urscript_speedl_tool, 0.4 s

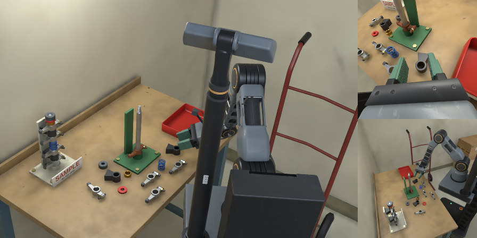R 101 1135 1407, -91 42 -6, -6 1 100, 48. Base. Camera 1202, 5 59 81, 100 -8 0

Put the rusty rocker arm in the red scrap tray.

speedl(in_tool([0.093, 0.007, 0.112, 0.63, -0.01, -0.29]), a=5)
rq_move(126)
set_base([0.000, 0.000, 0.000])
